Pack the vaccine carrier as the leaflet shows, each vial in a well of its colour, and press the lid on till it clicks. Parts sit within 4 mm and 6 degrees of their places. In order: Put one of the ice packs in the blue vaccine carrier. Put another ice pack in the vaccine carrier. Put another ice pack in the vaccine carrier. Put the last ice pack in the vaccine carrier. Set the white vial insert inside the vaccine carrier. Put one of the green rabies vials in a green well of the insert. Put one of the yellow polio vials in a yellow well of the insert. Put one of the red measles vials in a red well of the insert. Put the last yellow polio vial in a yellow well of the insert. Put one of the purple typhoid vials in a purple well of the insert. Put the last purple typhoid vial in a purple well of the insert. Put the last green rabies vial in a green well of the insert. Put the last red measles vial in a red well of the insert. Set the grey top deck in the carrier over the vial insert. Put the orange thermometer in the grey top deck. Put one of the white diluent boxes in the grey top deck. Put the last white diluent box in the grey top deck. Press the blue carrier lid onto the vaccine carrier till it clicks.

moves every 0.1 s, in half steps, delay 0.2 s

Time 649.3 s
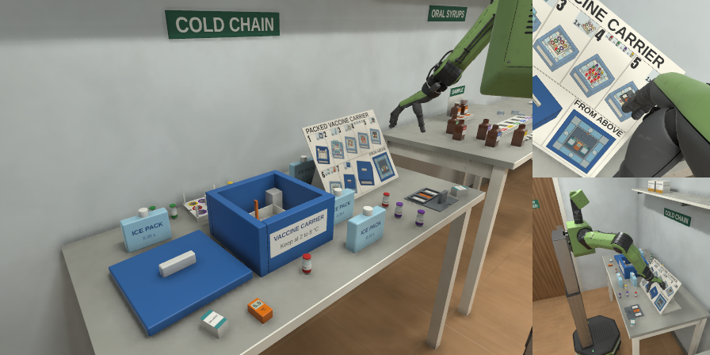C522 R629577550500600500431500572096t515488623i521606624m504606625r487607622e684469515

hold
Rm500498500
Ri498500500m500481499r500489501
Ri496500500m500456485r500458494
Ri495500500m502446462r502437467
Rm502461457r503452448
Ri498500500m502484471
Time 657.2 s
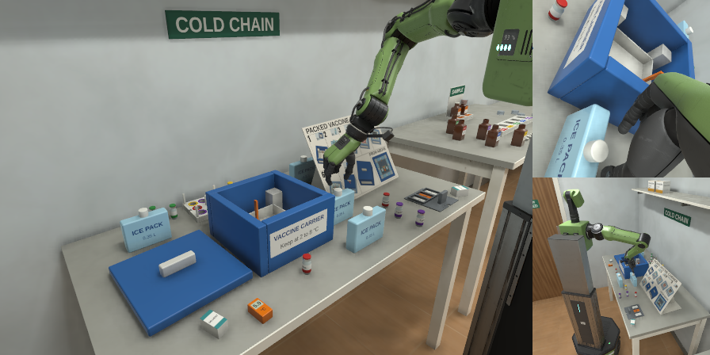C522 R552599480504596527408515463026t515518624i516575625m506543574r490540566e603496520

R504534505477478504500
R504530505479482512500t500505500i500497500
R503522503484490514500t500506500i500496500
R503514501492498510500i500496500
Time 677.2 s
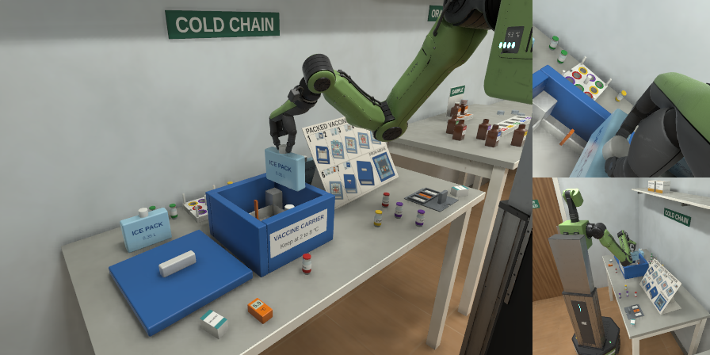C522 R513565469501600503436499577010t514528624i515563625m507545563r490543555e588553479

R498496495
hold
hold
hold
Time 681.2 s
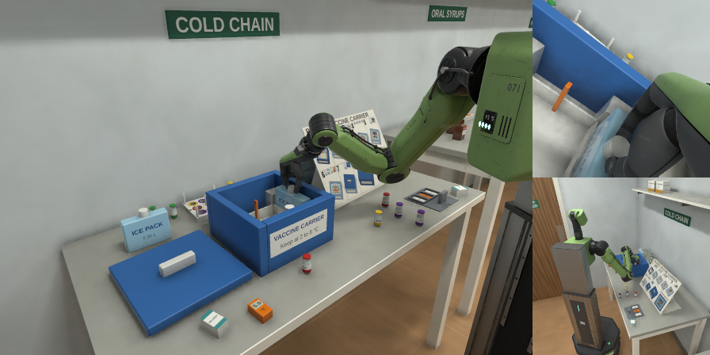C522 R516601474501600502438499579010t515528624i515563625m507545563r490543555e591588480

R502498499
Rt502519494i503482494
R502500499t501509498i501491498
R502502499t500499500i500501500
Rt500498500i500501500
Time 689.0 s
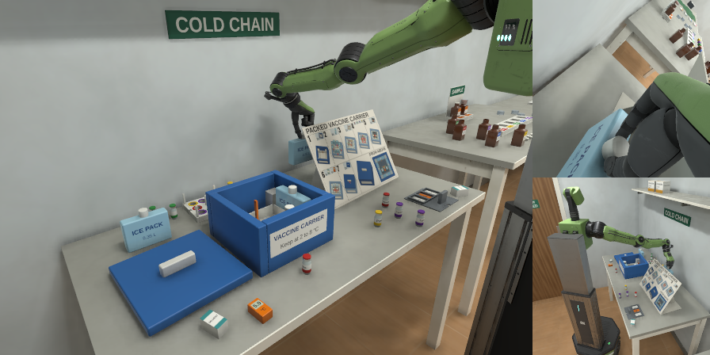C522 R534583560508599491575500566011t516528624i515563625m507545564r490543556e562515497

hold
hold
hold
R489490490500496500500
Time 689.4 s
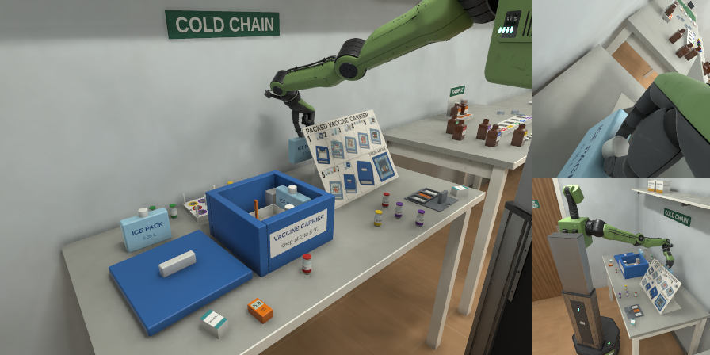C522 R534582560508599491575500566011t516528624i515563625m507545563r490543556e562513496

R474482477501492497500
R456476461501486497500
R448472447501480497500
R444468439501474497500
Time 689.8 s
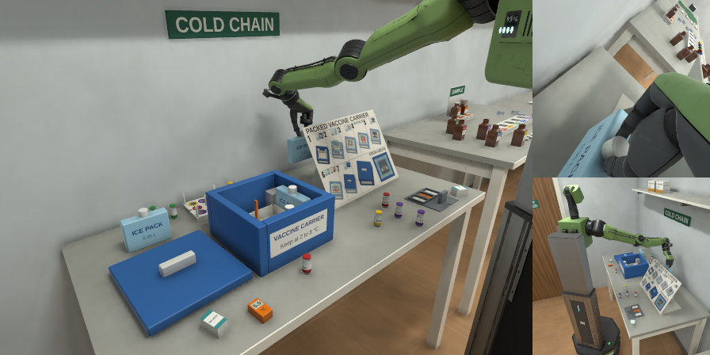C522 R530580557510599491572499569011t516528624i515563625m507545563r490543556e563516495

R449466435501470497500
R452462432500464500500t500520493m500500499
R453462425500458500500
R453458414500446500500
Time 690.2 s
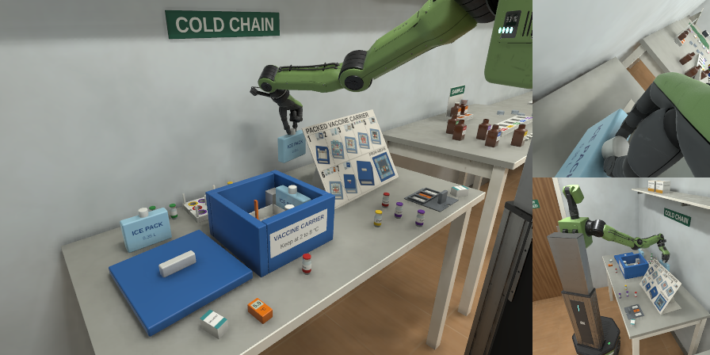C522 R521575547512599494560497580011t516528624i515563625m507545563r490543556e565522493

R457456403500434500500
R463464389500426500500
R475474380500424500500
R490488380498432501500
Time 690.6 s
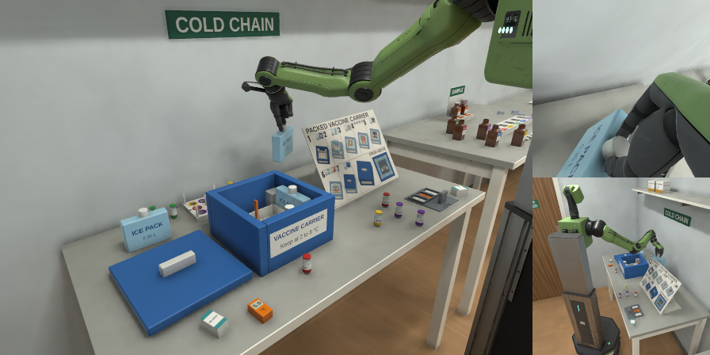C522 R511567530514599499526497597010t515529624i515563625m507545562r490543556e571529491

R502498387498442501500
R507506413496460500500
R506508445496476500500
R501504473498488501500
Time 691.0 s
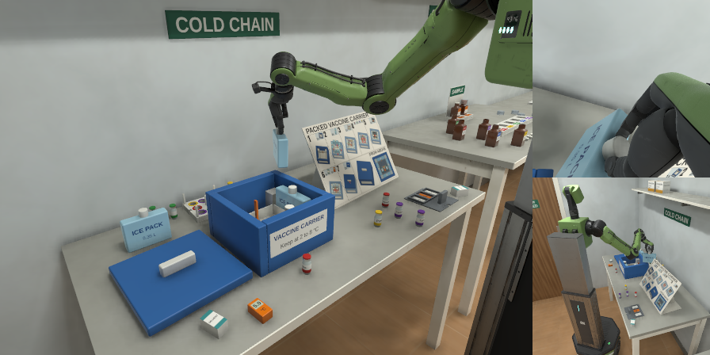C522 R510565504512599506473497596010t515529624i515563625m507545562r490543556e582539487

R498500490
hold
hold
hold
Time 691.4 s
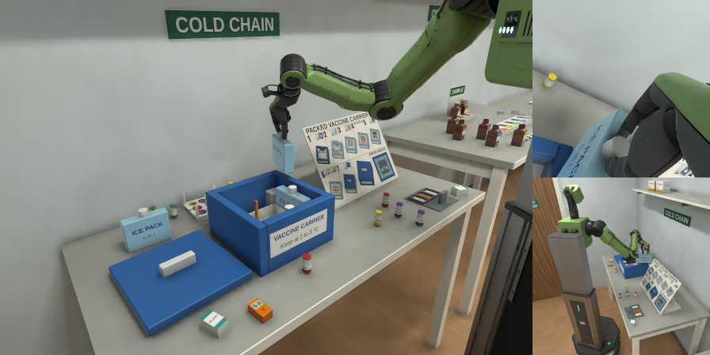C522 R510566499512599506466498594010t515529624i515563625m507545562r490543556e583541487

hold
B500500504
B500500516
B500500533
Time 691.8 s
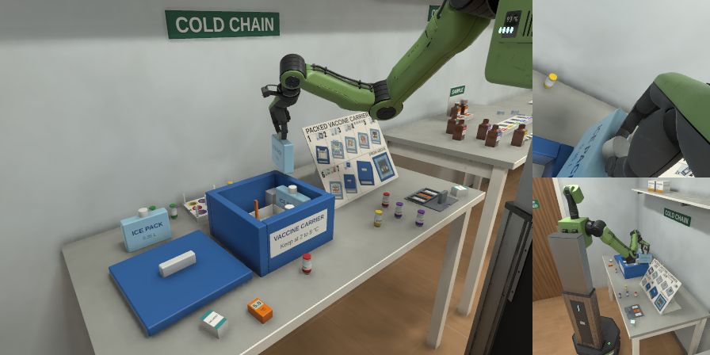C522 R510566499512599506466498594010t515529624i515563625m507545562r490543556e583541486

R498498496 B500500550
R498496495 B500500562
R498496495t502520494 B500500569
R500496496500500500500 B500500571
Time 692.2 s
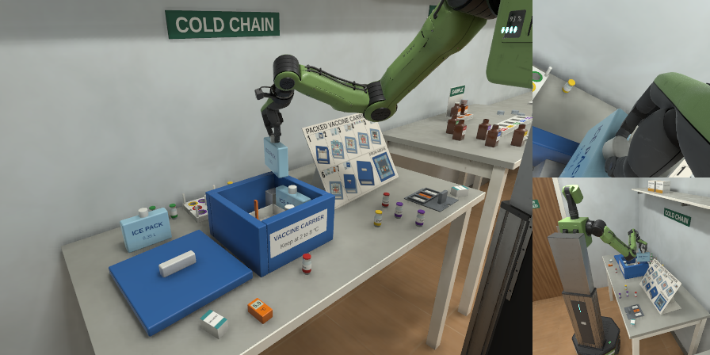C522 R500566486511599507456499590010t515529624i515563625m507545562r490543556e571541479

B500500567
B500500559
B500500546
B500500530
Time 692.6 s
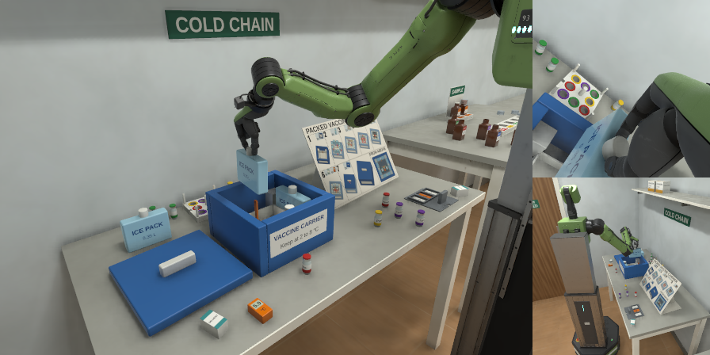C522 R485566457510599509439499580010t515528624i515563625m507545562r490543556e556541465

R501496502 B500500513
R502498504
hold
hold
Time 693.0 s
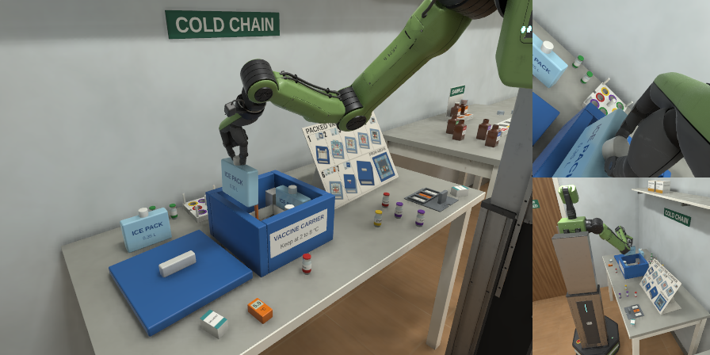C522 R480566446509599510434499575010t515528624i515563625m507545562r490543556e553541461

R501496497
hold
hold
hold
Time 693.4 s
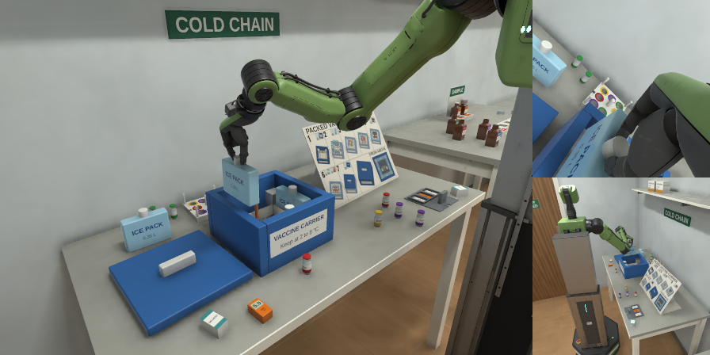C522 R481566446509599510434499575010t515528624i515563625m507545562r490543556e553541461

R504512505
R507526506
R503530503
R495522498498498501500
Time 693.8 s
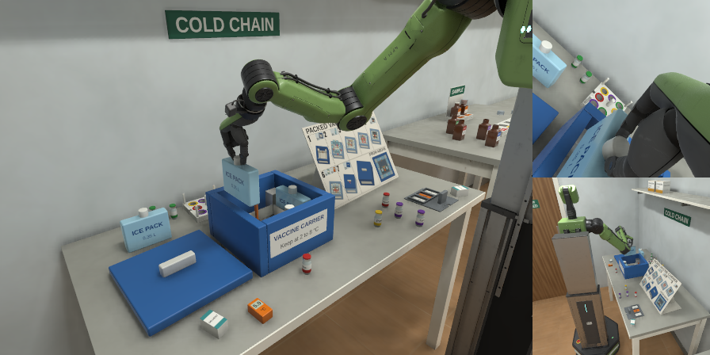C522 R481568447509599510434498575010t515529624i515563625m507545562r490543556e554541462

hold
R498502496498500501500
R501498497
hold
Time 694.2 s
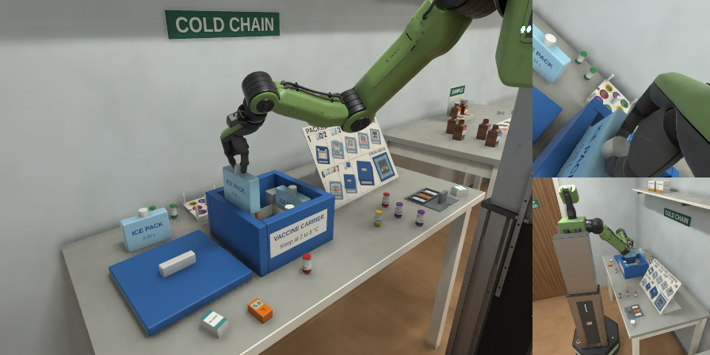C522 R480572447509599509433499574010t515528624i515563625m507545562r490543556e555542462

hold
R502504499e500508500
R502518499e500522500
R500534500e500536500
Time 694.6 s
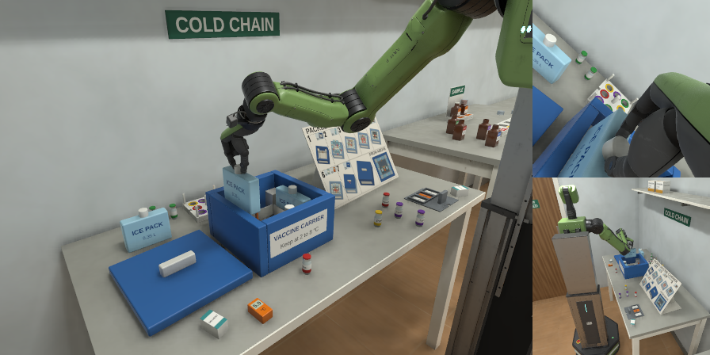C522 R480572447508599508433499575010t515528624i515563625m507545562r490543556e555543462

R499546498e501544497
R499550498e501546497
R501548497e502546499
R501540497e500544500
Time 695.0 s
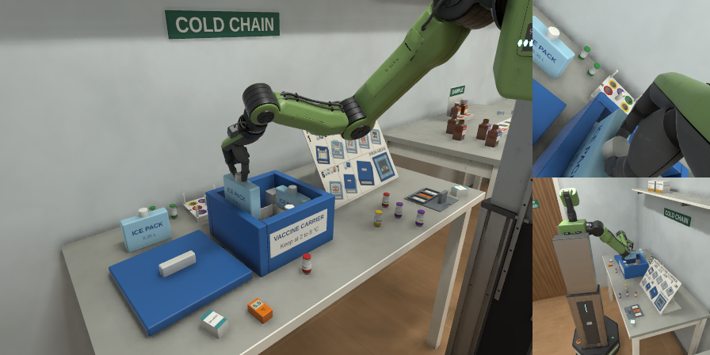C522 R480581447509599508433500574010t515528624i515563625m507545562r490543556e556551462

R501540497e497544499
R499540498e497544499
R500542500e500544500
R502540499e500542500
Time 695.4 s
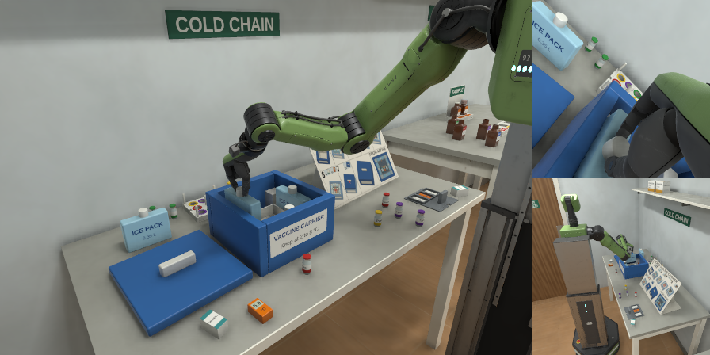C522 R480590447508599508433500574010t515528624i515563625m507545562r490543556e556558462

R502538499e498542501
R501528497e496540500
R499514498e493528499
hold
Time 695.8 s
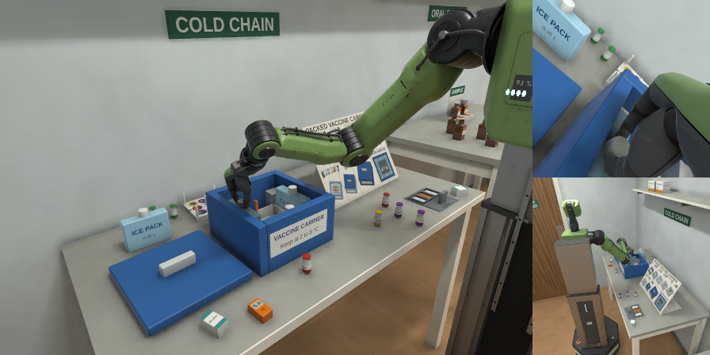C522 R481599447509599508433500575010t515528624i515563625m507545562r490543556e556567462

hold
R502498499500500500500
hold
Rt503519494i503482494
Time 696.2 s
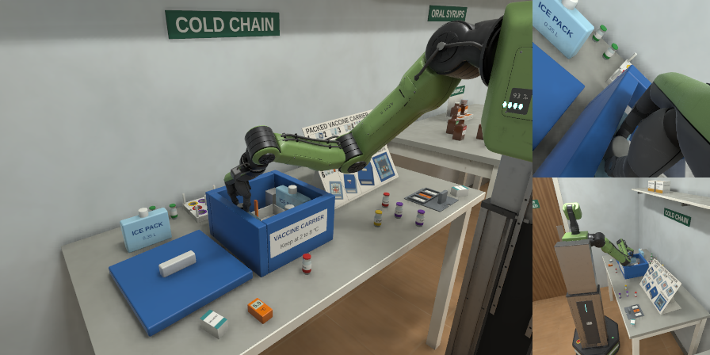C522 R480601447508599509433499575010t515528624i515563625m507545562r490543556e555571462

R502500499t501509498i501491498
R502502499t500499500i500501500
Rt500498500i500501500
Rt500497500i500502500
Rt500496500i500503500
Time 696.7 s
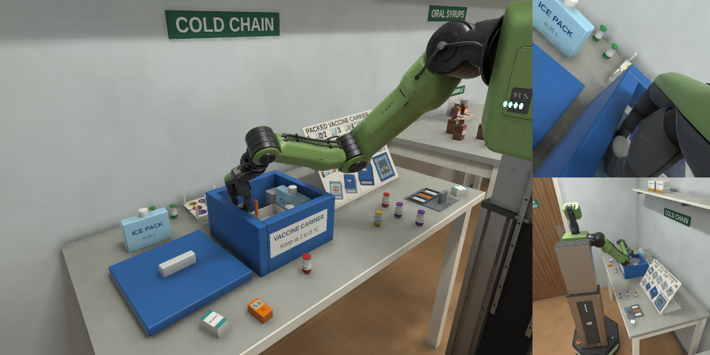C522 R480601447508599508433499574013t515527624i515565626m507545562r490543556e555571462

Rt500496500i500505499m500499503r500499503
R500494500m500498507r500498506
R500484500t500501500i500501500m500498507r500498506
R500468500503502501500t500496500i500505500m500500506r500499506
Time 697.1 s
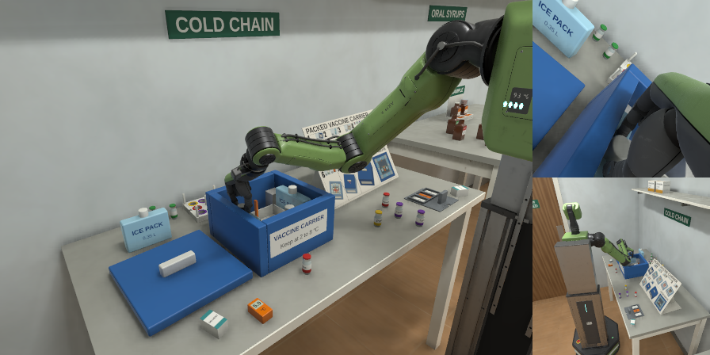C522 R481601447509599509433499575019t515523624i515570625m507544566r490541559e555571462

R500454500m500501505
R500454500503502501500i500504500r500500503
R500464500502502499500
R502480499
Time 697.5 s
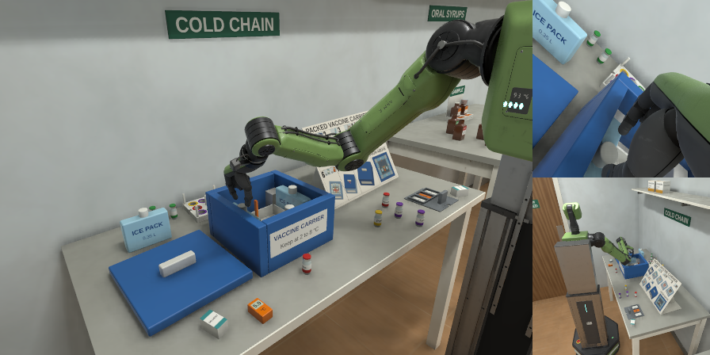C522 R480593447508599510434497575024t515520624i515575625m507544573r490540565e552569462

hold
hold
Rm500500501
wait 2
R498502501
hold
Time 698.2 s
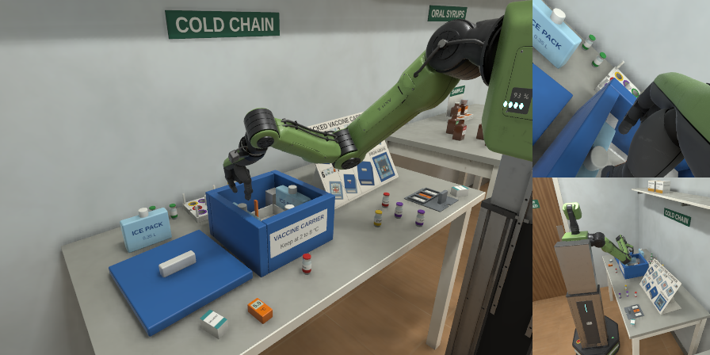C522 R481590447509599511435498576025t515519624i515575625m507544574r490540566e551568462

hold
hold
B504500497
B513500490
B526500479
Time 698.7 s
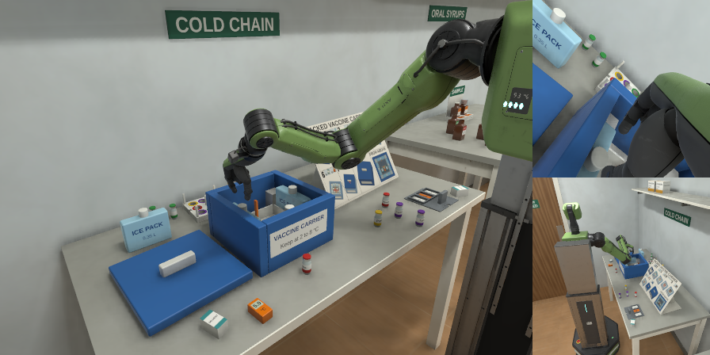C522 R480591447509599511435498576025t515519624i515575625m507544574r490540566e551568462

B539499468
B550498459
R496502502 B559497453
R499500503500502500500 B564497450
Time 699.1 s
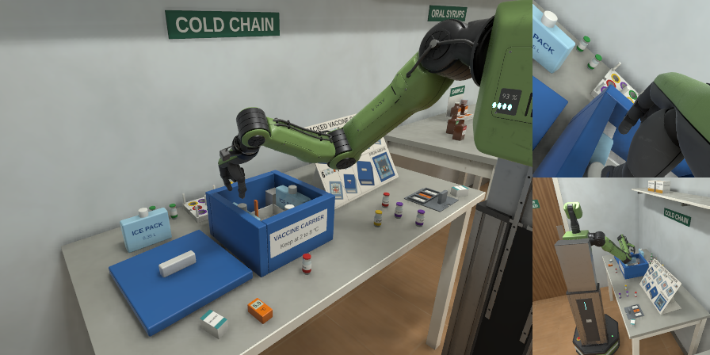C522 R474590452509599510440497580025t515519624i515575625m507544574r490540566e544568462

B566497449
R500500500500500500500 B565497449
B562497451
B556498456
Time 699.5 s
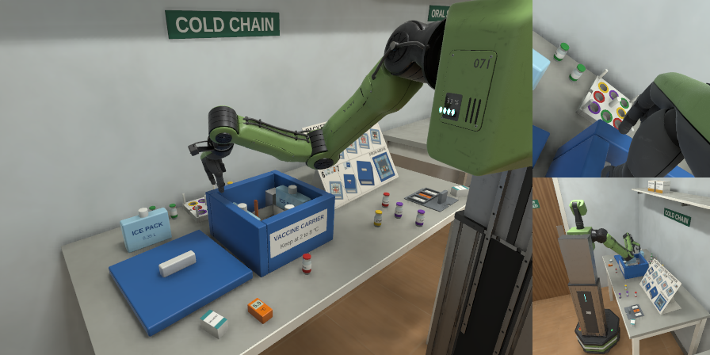C522 R459590464510599509453497588025t515519624i515575625m507544574r490540566e530568464

B547498464
B536499472
R502498499 B522499482
B510499494
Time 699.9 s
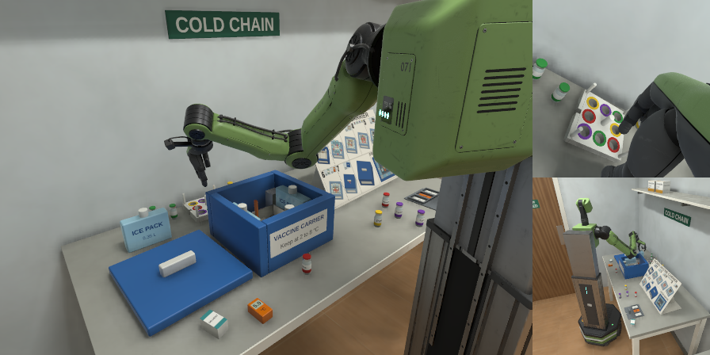C522 R448591476512599507464497593025t515519624i515575625m507544574r490540566e520568466

B502499507
B499499524
R499500498 B499500542
R496500495500498500500 B500500557
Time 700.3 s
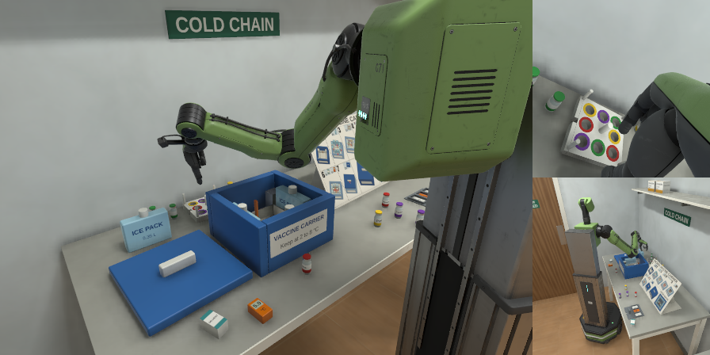C522 R445590476511599507465497593025t515519624i515575625m507544574r490540566e516568465

R496500495 B500500566
B500500570
B500500569
B500500563
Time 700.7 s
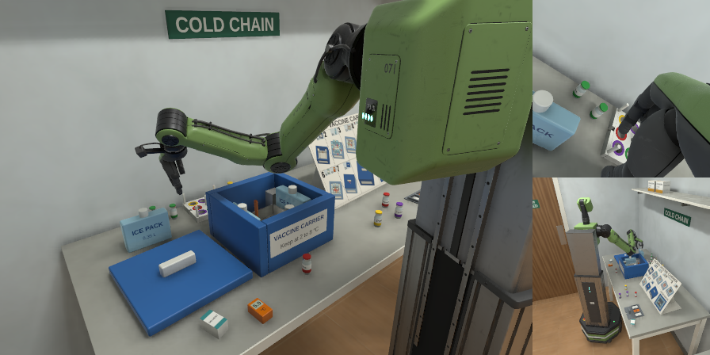C522 R430591453510599509449498586025t515519624i515575625m507544574r490540566e501568453

B500499553
B500499539
B500499521
R501500502
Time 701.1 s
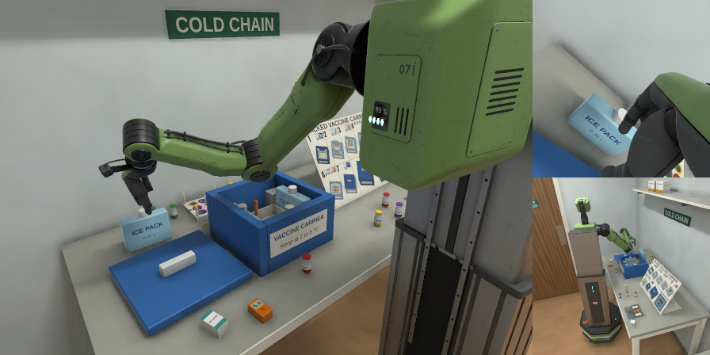C522 R419590427508599511435498576025t515519624i515575625m507544574r490540566e489568441

R502500504
hold
hold
hold
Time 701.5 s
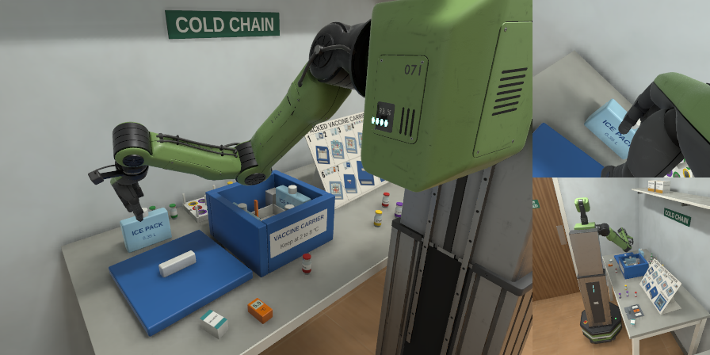C522 R418590425508599511433497574025t515519624i515575625m507544574r490540566e489568441

R490502507499506503500 B500500500
R476508520497516503500
R458512539494536505500
R448516554489558505500
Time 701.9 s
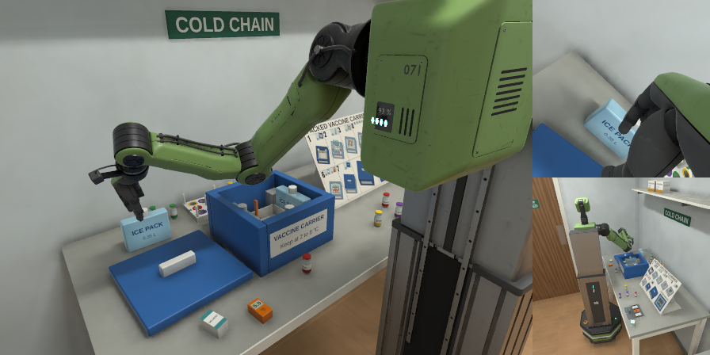C522 R417591426507599510435497576025t515519624i515575625m507544574r490540566e488567440

R445518568487576506500
R452518579489586505500
R466514581490590502500
R482510578492590501500
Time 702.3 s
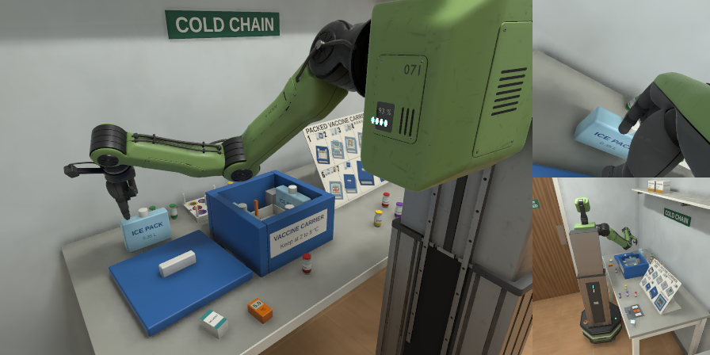C522 R406595437506600499474502597025t515519624i515575625m507544574r490540566e477561435

R499508571494592501500
R513504562497588499500
R527500549498580495500
R537496538499570492500
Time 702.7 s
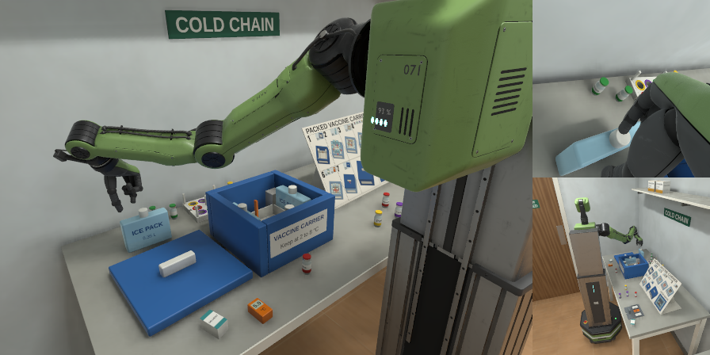C522 R402597450503600491531508595025t515519624i515575625m507544574r490540566e468551431

R536494521500552491500
R528492509503532492500
R514494502502514495500
R504498500
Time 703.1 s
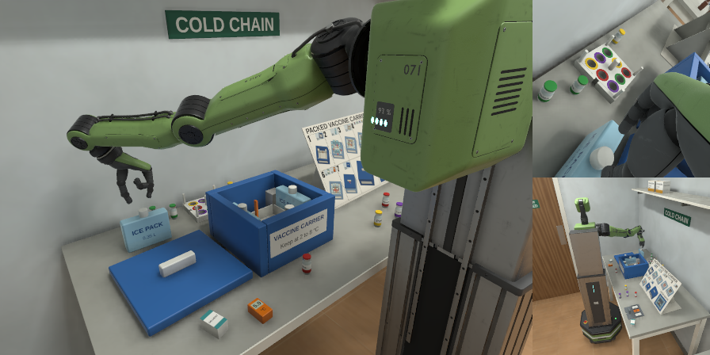C522 R408596458502599488573506568025t515519624i515575625m507544574r490540566e460537430

hold
hold
R493510499504492505500
R486518498508484507500
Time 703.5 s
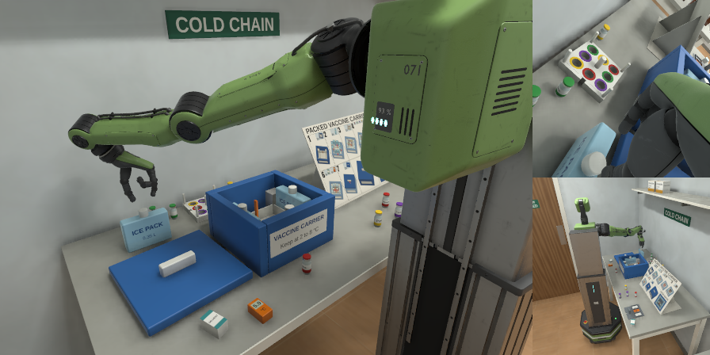C522 R410596459504599489577504563025t515519624i515575625m507544574r490540566e460536430

R486524493511482510500
R491526491513484509500
R501530488511492506500
R507530490t500504500i500496500
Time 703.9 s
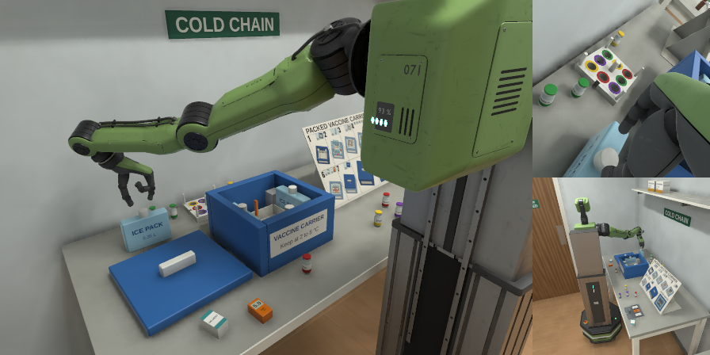C522 R408600458498600496570504572025t515519624i515575625m507544574r490540566e464544430

R506530495503502501500t500505500
R501528497501500502500i500496500
R500516500t500504500i500496500
R500504500t500503500i500496500
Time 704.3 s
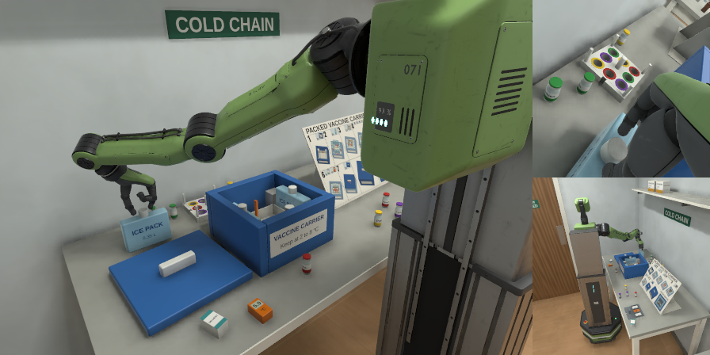C522 R409606457497600499569503572019t515523624i515571625m507544574r490540566e465548429

Rt500503500i500496500
Rt500504500i500496500
Ri500495500
R500500500t500504500i500501500
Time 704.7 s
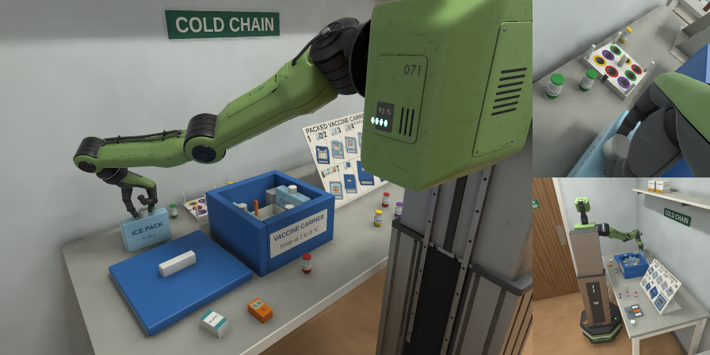C522 R409607457497600499569503572014t515527624i515567625m507544574r490540566e465548429

Rt500504500i500501500
Rt500503499i501494499
Rt501510497i502486497m500500497r500500498
Rt502517494i503479493r500500497
Rt502519494i503480493m500500497r500500497
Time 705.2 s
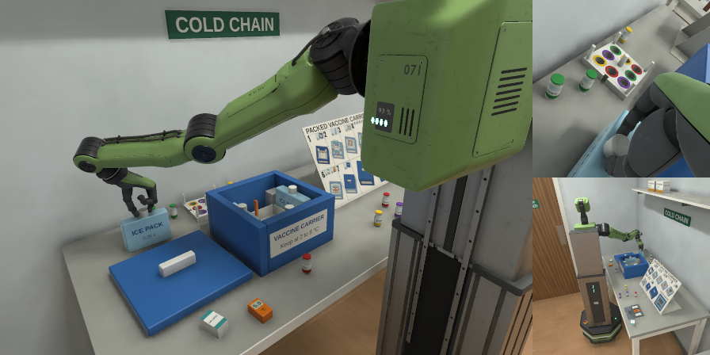C522 R409607457497600499569503572010t515530624i516566626m507544574r490540565e465548429

Rt502520494m500500497r500500497
Rm500500497r500500497
Rm500500497r500500497
Rm500500497r500501497
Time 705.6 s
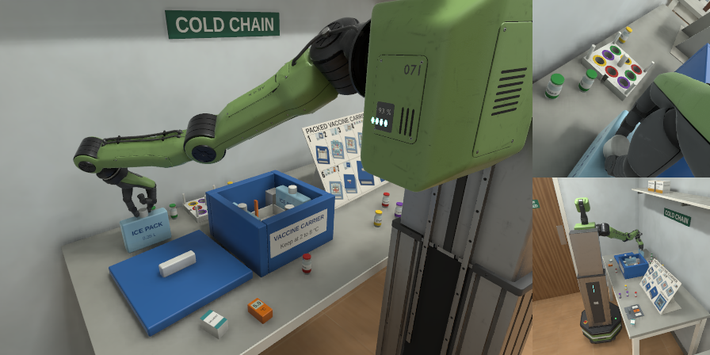C522 R409607457497600499569503572009t515530624i516564625m507544569r490540561e465548429

R500498500
R499486498m500500497r500501497
R497474499500496500500
R488466497498482501500m500500497r500501498
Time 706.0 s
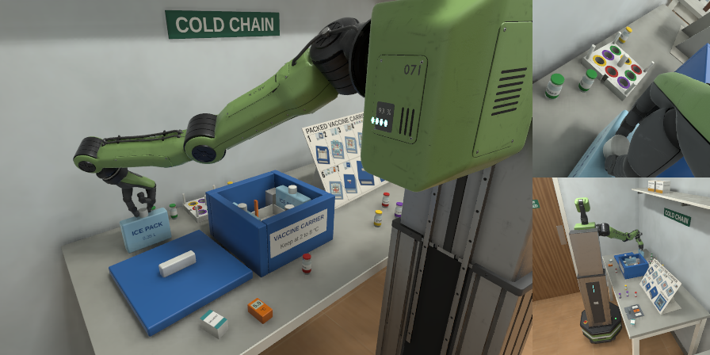C522 R409606457497600499569503572009t515530624i516565625m507544566r490542558e465548429

R481466493498464501500
R477466482499440503500
R477466473500422500500
R482468469504416500500
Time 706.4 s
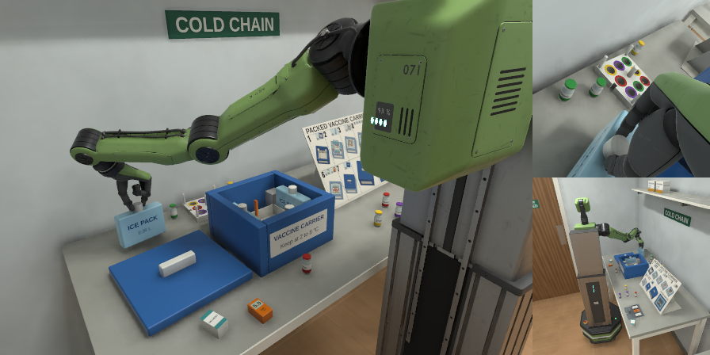C522 R405600455496600497549504587009t515530624i516565625m507544563r490542556e469551432

R485470467509418500500
R492476467515420504500
R492478468519420509500
R495484469523420516500
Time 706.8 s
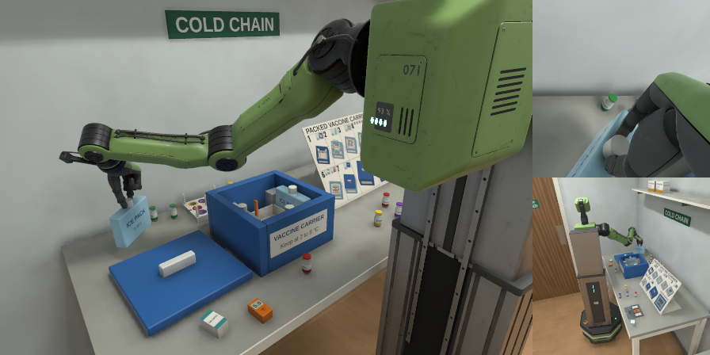C522 R402595450498600501499499600009t515530624i516564625m507544563r490542556e475557437

R495488469525420522500
R499496470522424525500
R501496473517432523500
R503498477513442520500
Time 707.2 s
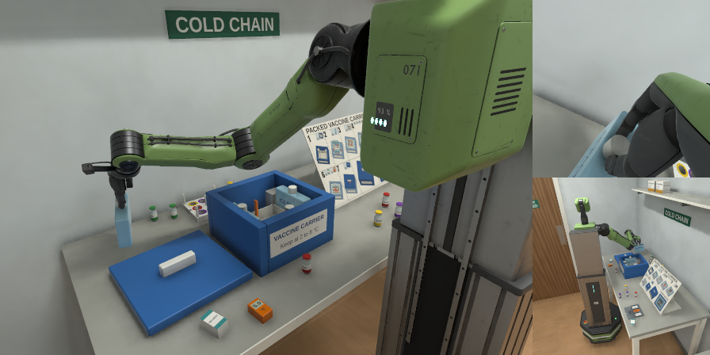C522 R400593444482598512446480581009t515530624i516564625m507544563r490542556e488561449

R502496479509452516500
R503496481506458513500
R503494483505462511500
R504494485504464509500
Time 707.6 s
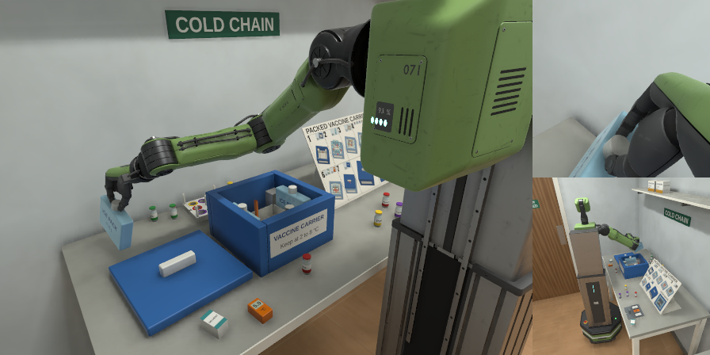C522 R400592440463592510421463549009t515530624i516564625m507544563r490542556e499553466

R504492485502466505500
R504492485503468503500
R504492485503468503500
R503492483504466500500
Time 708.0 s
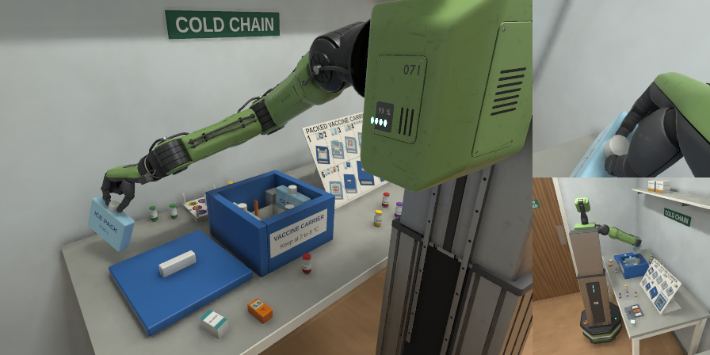C522 R401591436458591503413459527009t515530624i516564625m507544563r490542556e500542473

R504492480504462498500
R507492477506454493500
R508494470508442488500
R512492459513430479500
